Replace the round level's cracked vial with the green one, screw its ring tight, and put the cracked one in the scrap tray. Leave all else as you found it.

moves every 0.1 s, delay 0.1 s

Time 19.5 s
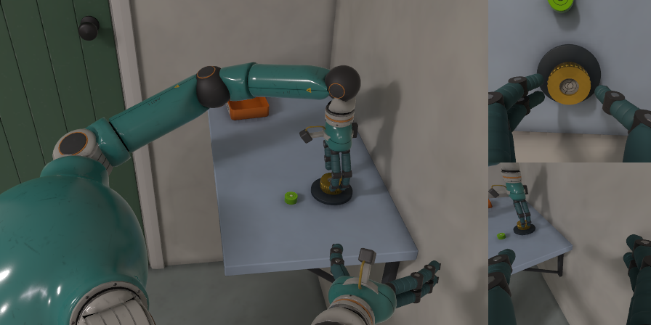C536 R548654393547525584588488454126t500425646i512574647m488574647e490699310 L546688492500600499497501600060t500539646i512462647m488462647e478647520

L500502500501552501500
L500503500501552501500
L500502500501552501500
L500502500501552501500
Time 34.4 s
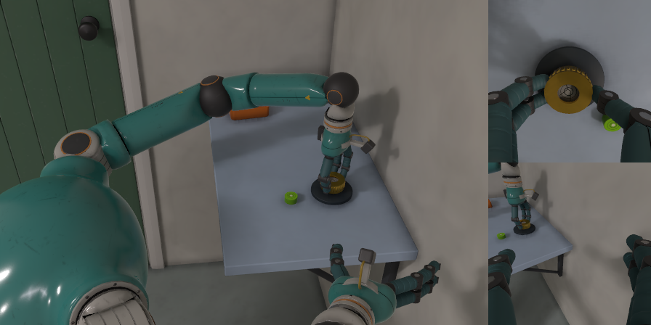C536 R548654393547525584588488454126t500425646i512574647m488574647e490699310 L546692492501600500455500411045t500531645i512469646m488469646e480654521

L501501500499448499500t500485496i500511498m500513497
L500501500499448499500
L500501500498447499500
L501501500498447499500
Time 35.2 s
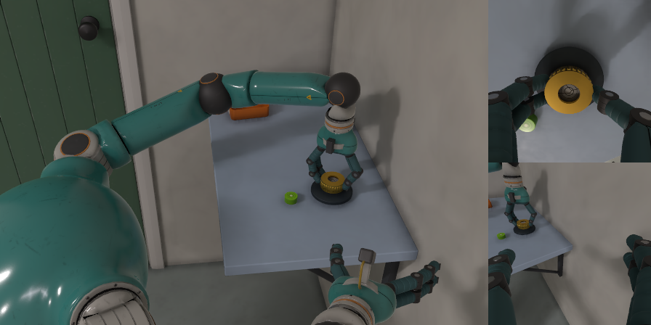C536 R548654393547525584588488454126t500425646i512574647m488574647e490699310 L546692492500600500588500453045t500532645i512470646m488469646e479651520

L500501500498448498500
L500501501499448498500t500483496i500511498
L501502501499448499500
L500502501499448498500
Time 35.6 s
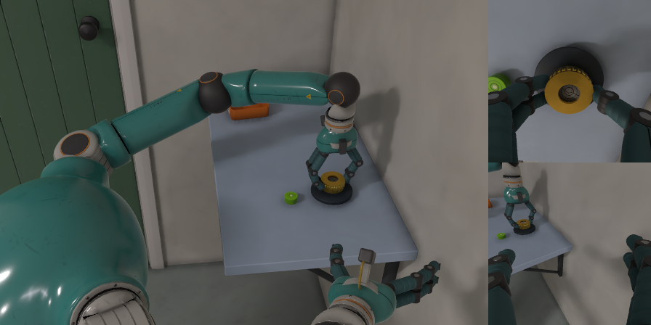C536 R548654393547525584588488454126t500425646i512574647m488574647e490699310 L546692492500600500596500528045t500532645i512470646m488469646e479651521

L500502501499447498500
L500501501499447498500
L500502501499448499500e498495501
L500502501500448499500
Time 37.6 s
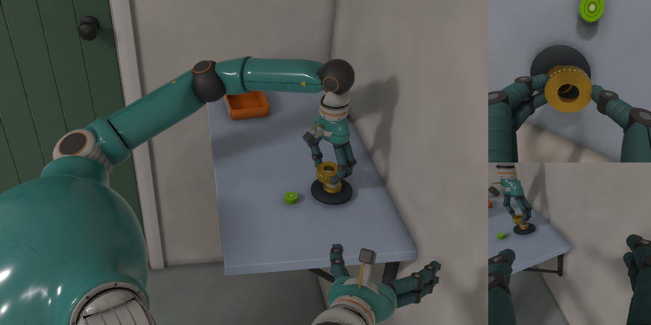C536 R548654393547525584588488454126t500425646i512574647m488574647e490699310 L542685495501600500440501580045t500531645i512469646m488469646e476645523

L461500533
L461501533
L462504531500500501500
L466509528
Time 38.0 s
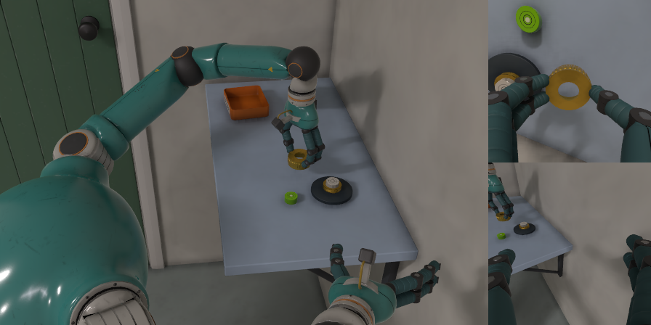C536 R548654393547525585588488455126t500425646i512574647m488574647e490699310 L526685510501600500439501579045t500531645i512469646m488469647e463644541

L478519519
L491527508e490508511
L499525501
L500517500t500490498i500508499m500508499
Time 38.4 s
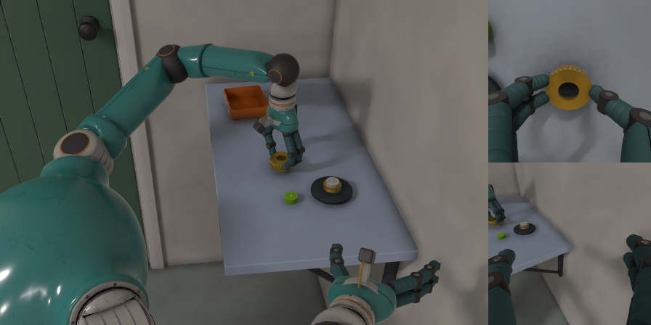C536 R548654393547525584588488454126t500425646i512574647m488574647e490699310 L518694516501600501439500579045t500531645i512469646m488469647e453647551

L500509500t500497500i500503500m500503500
L500507501t500501500i500499500m500499500
L501507501t500502500i500497500m500498500
L501504500500500501500t500503500i500496500m500496500
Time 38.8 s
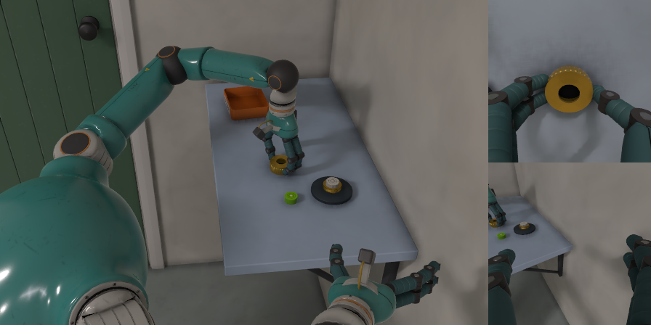C536 R548655393547525584588488454126t500425646i512574647m488574647e490699310 L518697516501600500439500579048t500533646i512468647m488468647e453649551

Lt500503500i500496500m500495500
L500500500t500503500m500497500
L500497500t500499500i500501500m500501500
L500484500t500499500
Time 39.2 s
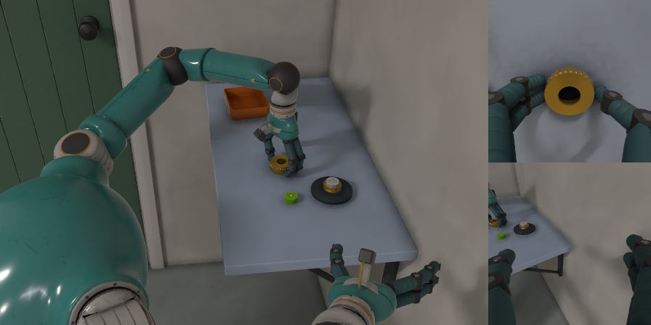C536 R548654393547525584588488454126t500425646i512574647m488574647e490699310 L518697516500600500439500579055t500536646i512464646m488464647e453649551

L502470498t500496500i500504500m500504500
L511466490i500502500
L522471482t500490498i500507499m500508499
L532484473t500497500i500502500m500502500
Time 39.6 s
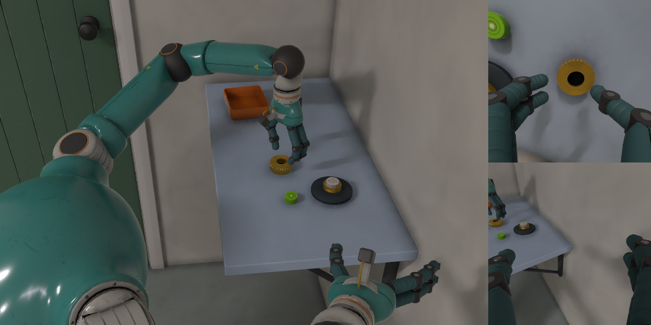C536 R548654393547525584588488454126t500425646i512574647m488574647e490699310 L521686513500600500439500579048t500533646i512467647m488468647e455645548

L539494468t500501500
L541499466
L540500467500501499500
L532500473
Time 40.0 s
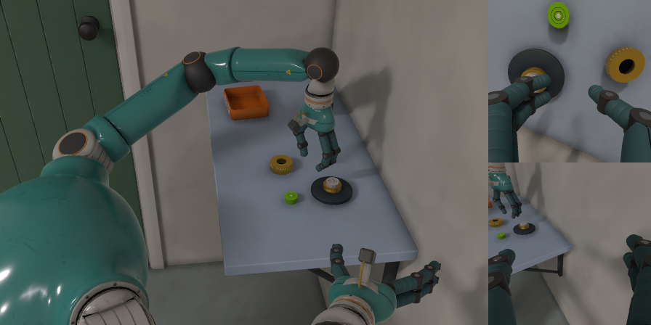C536 R548654393547525584588488454126t500425646i512574647m488574647e490699310 L537683500499600500439500579045t500531645i512470646m488469647e470643531

L522500482
L511499491
hold
hold
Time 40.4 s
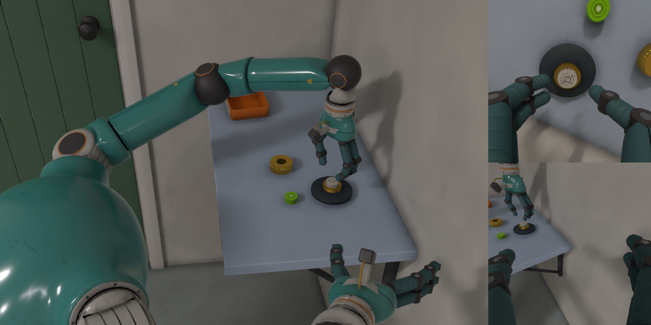C536 R548654393547525584588488454126t500425646i512574647m488574647e490699310 L545683493500600500440500580045t500532645i512469646m488469647e478644518

hold
hold
L501511500t500497500i500503500m500503500
L501521500501500500500t500496500
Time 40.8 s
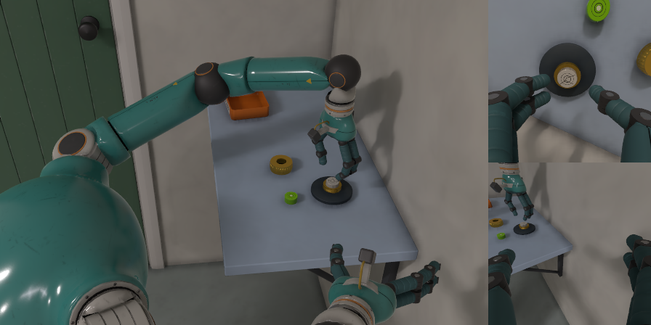C536 R548654393547525584588488454126t500425646i512574647m488574647e490699310 L545683493500600500440500580045t500532645i512469646m488469647e478644518

L501522500t500498500i500502500
L500516500t500496499i500503499m500503499
L500509500t500497500i500503500m500503500
L500505500t500490500i500510500m500510500
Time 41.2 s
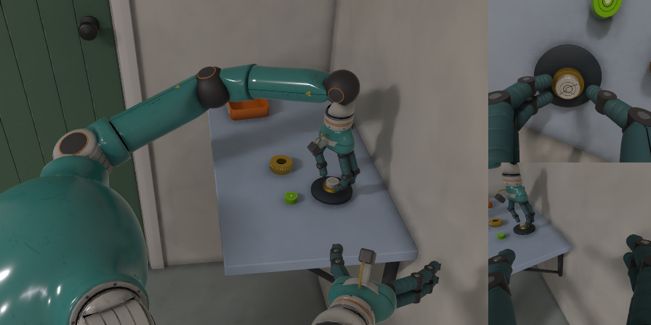C536 R548654393547525584588488454126t500425646i512574647m488574647e490699310 L546691493500600501440500580038t500528645i512473646m488473646e478647520

Lt500496500i500503500m500504500
L500501500t500499500i500502500m500502500
Lt500497500i500505500m500505500
L500501500i500504500
Li500505500m500501500
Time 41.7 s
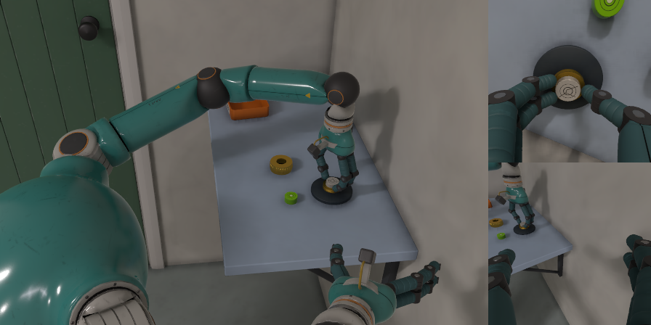C536 R548654393547525584588488454126t500425646i512574647m488574647e490699310 L546692493500600500440500580028t500522645i512477646m488478647e478648521

Lt500498499i500502499m500503499
L499499501t500492497i500506498m500507498
L498486504t500487495i500510496m500511496
L495474509501500499500t500487495i500511496
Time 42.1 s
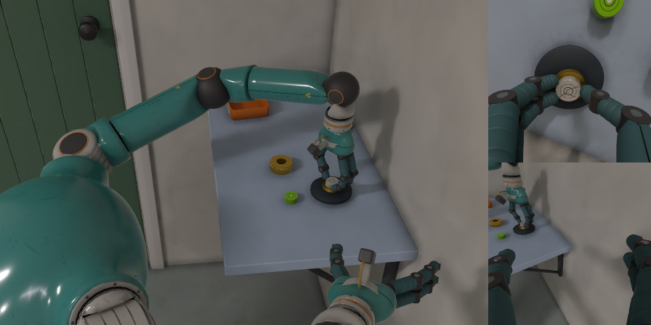C536 R548654393547525584588488454126t500425646i512574647m488574647e490699310 L546692493500600500440500580024t500520645i512479646m488479647e478648521

L486478524502500496500t500487496i500511497m500511497
L478490540503501493500t500487495
L475498549503500492500e462496550
L474500549503500492500e459498546
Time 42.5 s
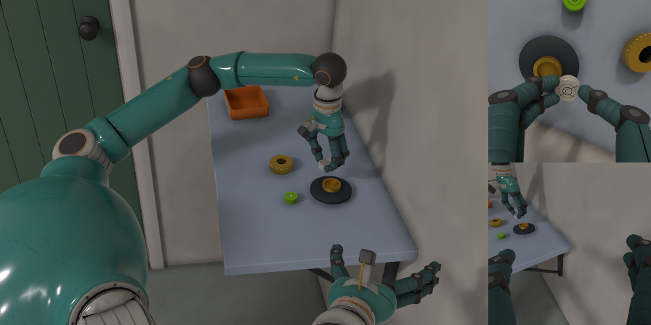C536 R548654393547525585588488454126t500425646i512574647m488574647e490699310 L540684503506600503440501580020t500518644i512481646m488481646e471644530

L474500548503501493500e458501541
L474501548503501493500t500488496i500510497m500510497
L474500548503500493500
L474501548503500493500t500489496i500509497m500509497
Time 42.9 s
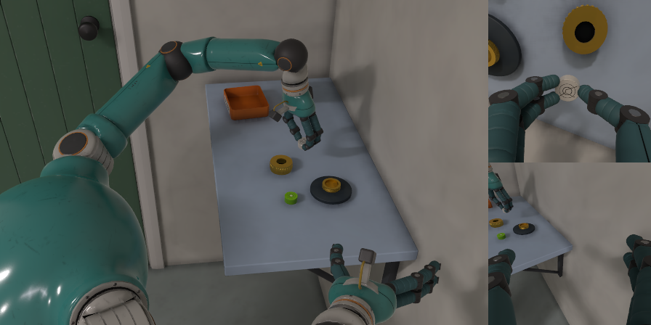C536 R548654393547525585588488454126t500425646i512574647m488574647e490699310 L530684524518598508441504580020t500518644i512481646m488481647e453644549

L475500548503501493500
L474500548503501493500t500490496
L474501549503500493500i500508498m500508497
L474500549504500492500
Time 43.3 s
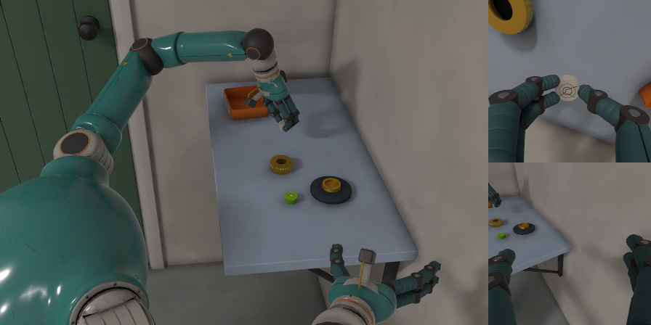C536 R548654393547525585588488454126t500425646i512574647m488574647e490699310 L519684546529595512442507581020t500518645i512481646m488481647e433648561

L475500548504500492500
L475501548503500493500
L475501548503500493500
L474500548504501492500
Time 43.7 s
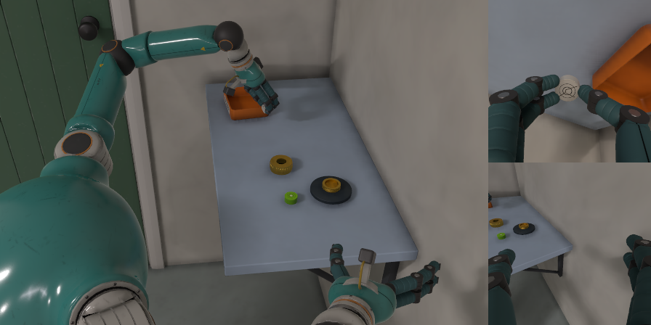C536 R548654393547525585588488454126t500425646i512574647m488574647e490699310 L508684567540590517443510581020t500518645i512480646m488481646e414651566

L476500544503501493500
L479501538503500494500
L487501527502500496500
L492501515501500497500
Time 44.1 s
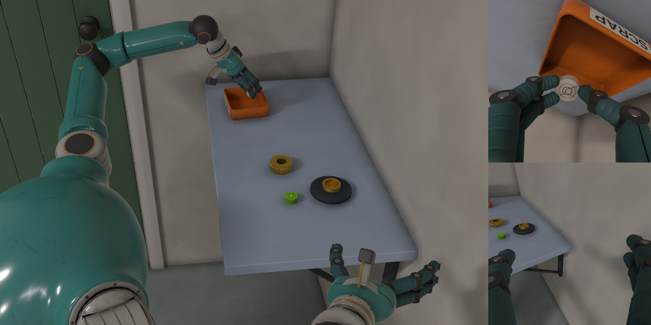C536 R548654393547525584588488454126t500425646i512574647m488574647e490699310 L499684586550584521444512582020t500518645i512480646m488481646e398653566

L497500506
L499500502
hold
hold
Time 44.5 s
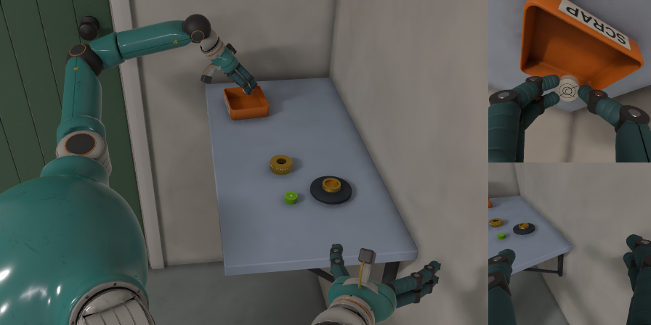C536 R548654393547525584588488454126t500425646i512574647m488574647e490699310 L496684590552583522445513582020t500518645i512480646m488481646e395653565

L500514499
L500528498
L500527499
L500518500t500492497i500506498m500506498
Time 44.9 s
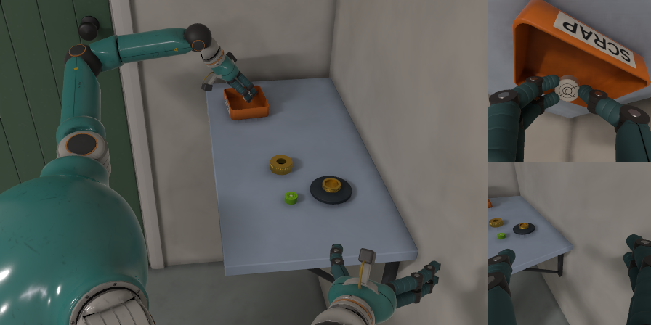C536 R548654393547525584588488454126t500425646i512574647m488574647e490699310 L497691590552583522445513582020t500518645i512480646m488481646e394654565

L500510500t500497499i500502499m500502499
Lt500501500i500499500m500499500
Lt500502500i500498500m500498500
Lt500503500i500497500m500497500
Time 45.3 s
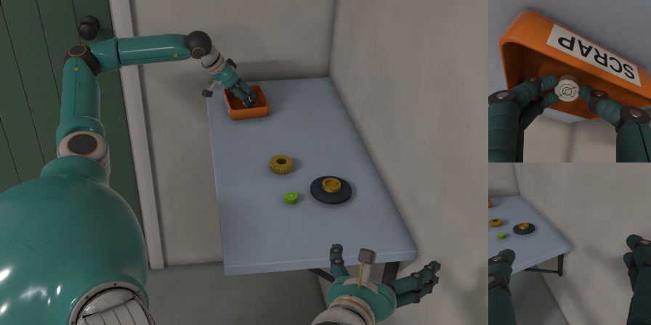C536 R548654393547525584588488454126t500425646i512574647m488574647e490699310 L497694590552582522445513582023t500519645i512479646m488479647e393654565

L500501500t500504500i500496500m500496500
Lt500506500i500496500m500496500
hold
L500490500t500503501
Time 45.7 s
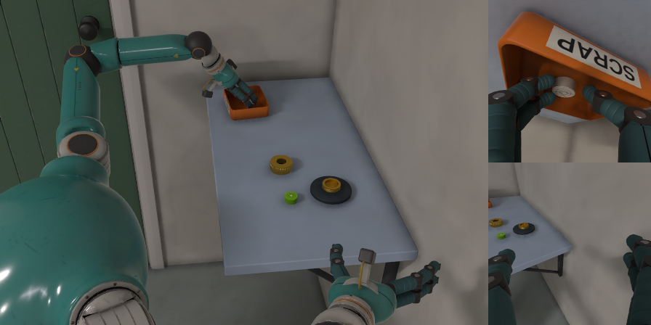C536 R548654393547525584588488454126t500425646i512574647m488574647e490699310 L497695590552583522445513582032t500525645i512475646m488475647e393654565

L500475500t500502501i500499500m500499500
L503470489500500502500t500503500i500498500m500498500
L508477472499501505500t500502500i500498500m500498500
L511487459498503507500
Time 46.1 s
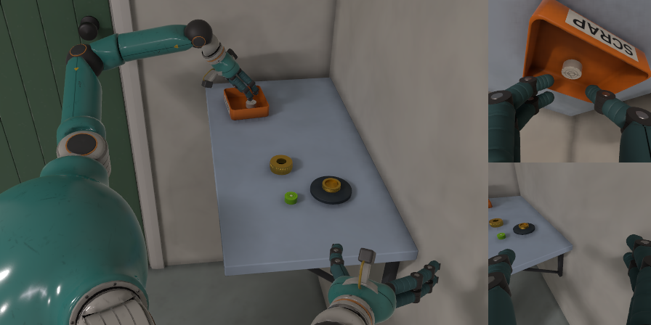C536 R548654393547525584588488454126t500425646i512574647m488574647e490699310 L497686587550584521445512582038t500528645i512473647m488473647e395653565

L513494453498503507500
L513498450498503508500
L513500449497503508500
L513500449497503508500e535494498
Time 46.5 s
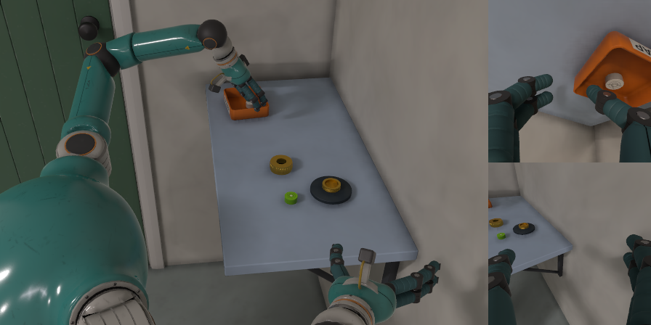C536 R548654393547525584588488454126t500425646i512574647m488574647e490699310 L502683566541590517447508585039t500529645i512472647m488472647e406653566

L513500450497503508500
L513499449498503508500
L513500449498503508500
L514500449497503508500
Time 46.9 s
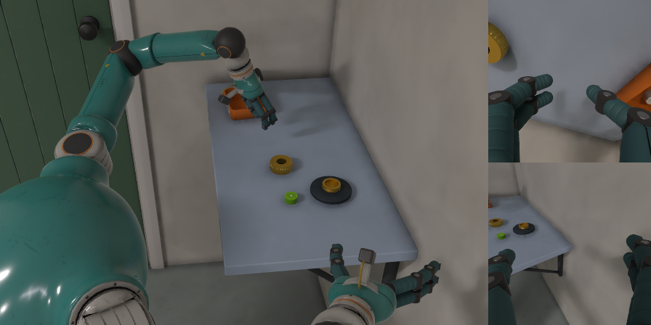C536 R548654393547525584588488454126t500425646i512574647m488574647e490699310 L507683544531594512450505587039t500529645i512472647m488472647e422651565

L514500450497503508500e541491485
L513500450497503508500e540490482
L513500450497503508500e541495480
L513500449497503508500e542495476
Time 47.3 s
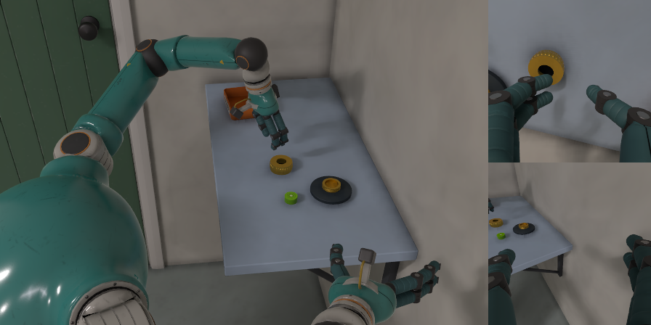C536 R548654393547525584588488454126t500425646i512574647m488574647e490699310 L513683521519598507454503589039t500529645i512472647m488472647e440647558

L513500449498503508500
L513501449498503508500e536489469
L513503450497503508500e532487467
L512505456497503507500
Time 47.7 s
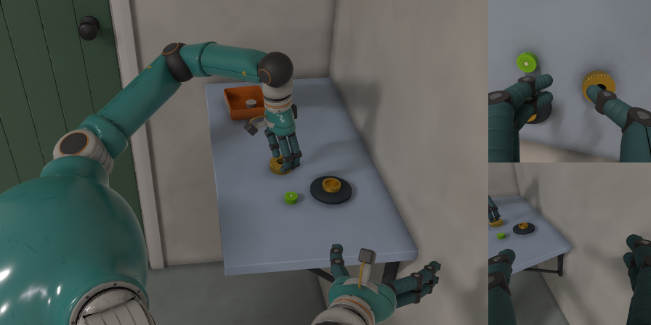C536 R548655393547525584588488454126t500425646i512574647m488574647e490699310 L518684499507600503458500591039t500529645i512472647m488472647e457644546

L510508465498503505500
L506508478499502503500
L502504491
hold
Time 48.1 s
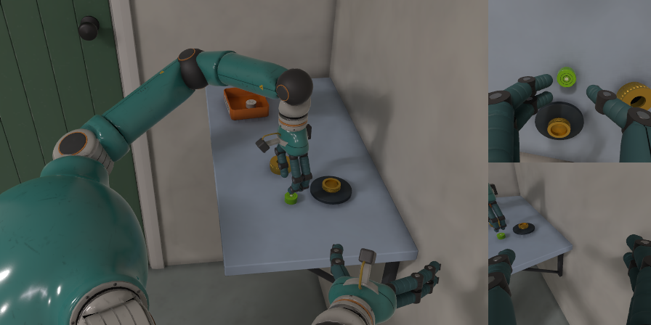C536 R548655393547525584588488454126t500425646i512574647m488574647e490699310 L521686486500600501461499592039t500529645i512472647m488472647e467643535

hold
L501501500
L502511501
L502521501499500500500
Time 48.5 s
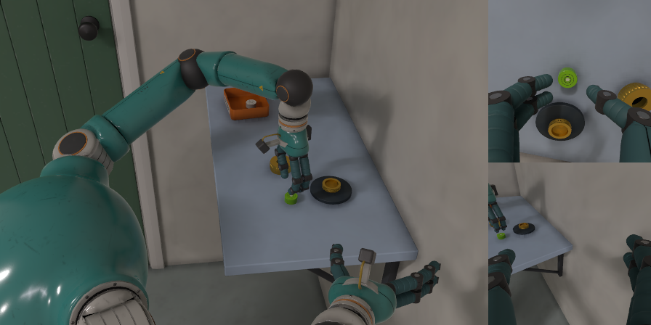C536 R548654393547525584588488454126t500425646i512574647m488574647e490699310 L521687486500600500461500592039t500529645i512472647m488472647e467643535

L502522501
L501517500t500496500i500504500m500504500
L500510500t500490500i500510500m500505500
Lt500495500i500505500m500505500
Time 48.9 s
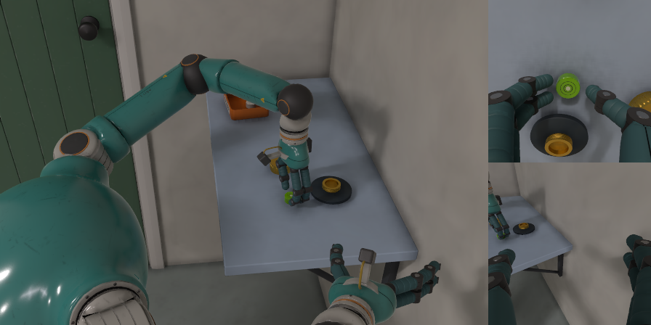C536 R548654393547525584588488454126t500425646i512574647m488574647e490699310 L522696486500600500461500592036t500527645i512474647m488474647e468647536

L500501500t500495500i500505500m500505500
L500501500t500497500i500504500m500505500
Lt500499500i500501500m500501500
Lt500494498i500504499m500504499
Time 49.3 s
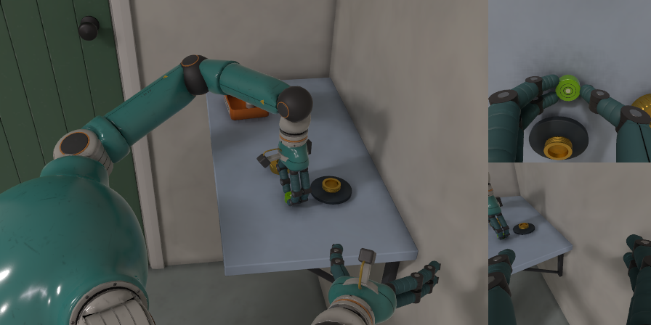C536 R548654393547525584588488454126t500425646i512574647m488574647e490699310 L522696486500600500461500592024t500521646i512480647m488480647e468648537

Lt500490496i500508497m500507497
Lt500488496i500509497m500508497
L500498500t500491497m500507498
L500485500
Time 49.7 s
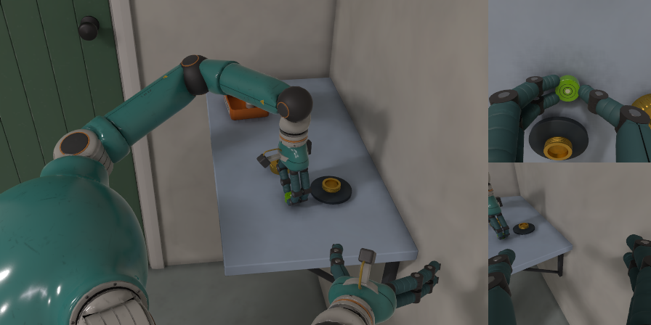C536 R548654393547525584588488454126t500425646i512574647m488574647e490699310 L522696486500600500461500592021t500519645i512481646m488481646e468648537

L502472500500499500500
L513469503500496500500
L525474507500492500500
L538486511501489500500
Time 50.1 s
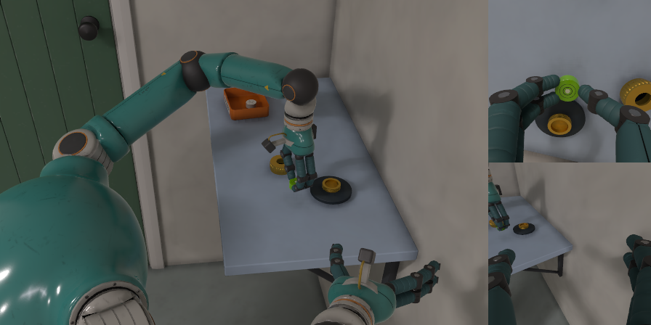C536 R548654393547525584588488454126t500425646i512574647m488574647e490699310 L526686487500600499457501590021t500519645i512481646m488481646e469644534

L545496513501487499500
L541502512501488499500t500491497
L531504510501490499500t500489496i500510497m500508497
L517503506t500488496i500511497m500509497
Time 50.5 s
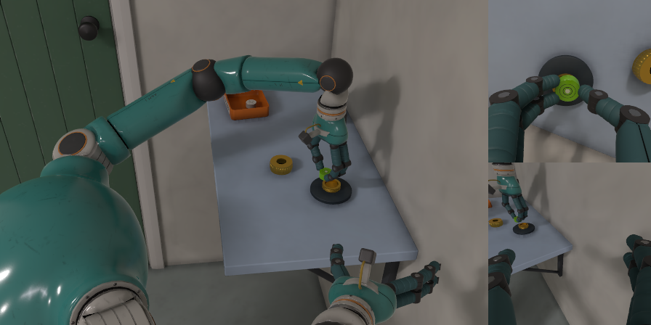C536 R548654393547525584588488454126t500425646i512574647m488574647e490699310 L543684492499600500442500581021t500519645i512481646m488481646e476644522

L506501502500498499500
Lt500492498i500507498m500505499
hold
L500501500t500493498
